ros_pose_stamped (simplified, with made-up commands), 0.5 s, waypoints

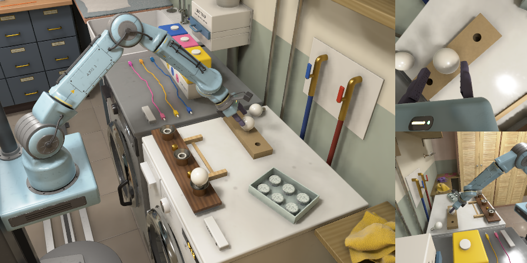R 721 -76 84, 52 -37 -77, -57 -82 0, 64. Base. Camera 134 -1005 883, 32 72 -61, 91 -41 0
pose: {position: {x: 0.7209, y: -0.0763, z: 0.0844}, orientation: {x: 0.898, y: -0.281, z: 0.322, w: 0.103}}
gripper: {position: 0.0637}
base: {forward: 0.0000, left: 0.0000, turn_left: 0.000}

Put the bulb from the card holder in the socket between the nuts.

pose: {position: {x: 0.7378, y: -0.0841, z: 0.0618}, orientation: {x: 0.897, y: -0.280, z: 0.326, w: 0.104}}
gripper: {position: 0.0487}
base: {forward: 0.0000, left: 0.0006, turn_left: 0.000}
